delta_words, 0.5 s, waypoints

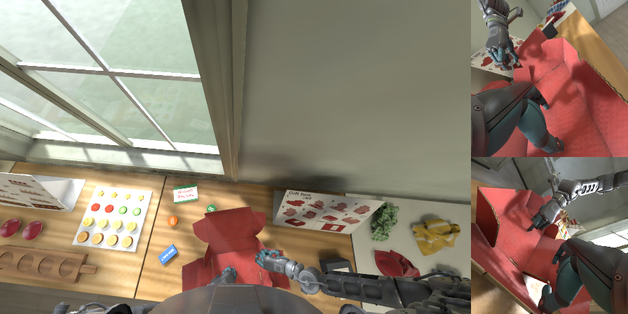R 142 864 -147, -17 88 45, -98 -12 -13, 29, tips 16 16 107, 16 78 107, 6 44 74, -10 40 66. L -46 947 -257, -6 98 16, -93 1 -37, 46, tips 15 -2 124, 13 -83 125, 6 -43 73, -10 -40 65. Base. Head 0 69. Camera 964, 0 93 36, 100 0 0

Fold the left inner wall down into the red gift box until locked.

R left 4 down 27 away 15 tipaway 0 open 1t500500500i500500500m500500500r500500500 L left 1 down 9 tipleft 1 open 4t501500500i502492500m500500500r500500499 B500500500 E500500
